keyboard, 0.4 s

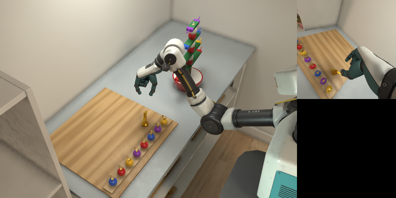R -17 869 922, -4 98 -20, -99 0 17, 18, tips 15 24 125, 15 70 125, 7 44 74, -10 40 66, -21 39 59. Base. Camera 1074, 0 70 71, 100 0 0

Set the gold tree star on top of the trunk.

> a1 f76 s5 x11 thumb 0 4 0 index 1 -3 0 middle 0 0 -1 ring 0 1 -1
